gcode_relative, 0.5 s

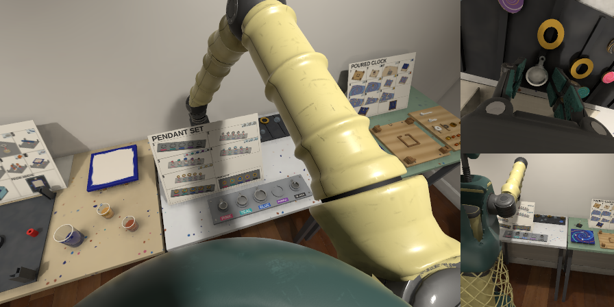R 826 -87 863, -1 -1 -100, 2 -100 1, 52. Base. Head -16 51. Camera 123 -21 1637, 60 -17 -78, -28 -96 0

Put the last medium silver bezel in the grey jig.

G91 G1 X0.0 Y-0.1 Z-1.7 A0.0 B0.0 C0.0 S35.1
